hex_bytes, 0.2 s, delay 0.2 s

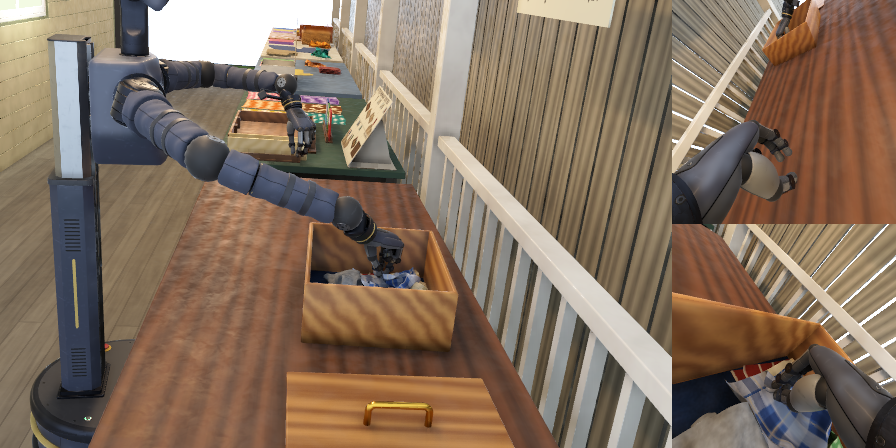R 158 638 1508, 16 98 13, 76 -21 62, 0, tips 15 39 125, 25 49 125, 6 50 126, -10 42 56, -22 42 51. L -86 532 2189, 0 100 0, -60 0 80, 23, tips 15 -28 124, 24 -66 125, 6 -65 125, -10 -40 66, -22 -39 60. Base. Camera 686, 3 33 94, 100 -8 0

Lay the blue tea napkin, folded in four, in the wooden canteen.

7E58687878047CD8FDFFF800800800800800800800800800800800800800800800800800800800800800C1A800800800800800800800800800800800800800800800800800800
